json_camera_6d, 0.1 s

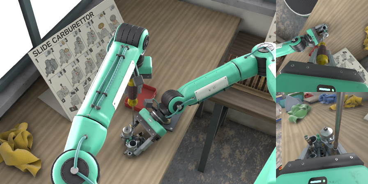R -26 179 1206, -72 70 3, -58 -61 54, 75. L -17 -9 1060, 0 62 78, -100 2 -1, 31. Base. Camera 1053, -1 -65 -76
{"right": {"position": [-0.026, 0.179, 1.206], "rotation": [-0.393, -0.375, -0.840, -0.576, -0.612, 0.543], "gripper": 0.075}, "left": {"position": [-0.017, -0.009, 1.060], "rotation": [0.024, 0.783, -0.621, -1.000, 0.018, -0.015], "gripper": 0.031}, "base": [0.000, 0.000, 0.000]}

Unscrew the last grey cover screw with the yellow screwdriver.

{"right": {"position": [-0.026, 0.179, 1.206], "rotation": [-0.389, -0.372, -0.842, -0.576, -0.615, 0.538], "gripper": 0.065}, "left": {"position": [-0.018, -0.009, 1.060], "rotation": [0.404, 0.721, -0.562, -0.915, 0.308, -0.261], "gripper": 0.000}, "base": [0.000, 0.000, 0.000]}
